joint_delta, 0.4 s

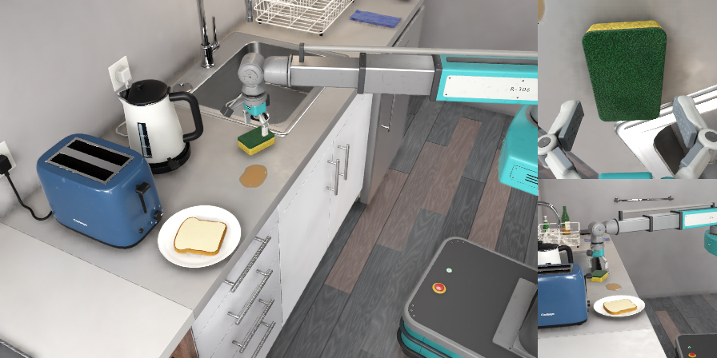R joints -27 160 156 0 -90 -46, 757 367 977, 0 0 -100, 96 -28 0, 70. Torso joints 672. Camera -6 1315 1872, 45 -59 -67, -81 -58 -4

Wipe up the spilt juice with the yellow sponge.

T463
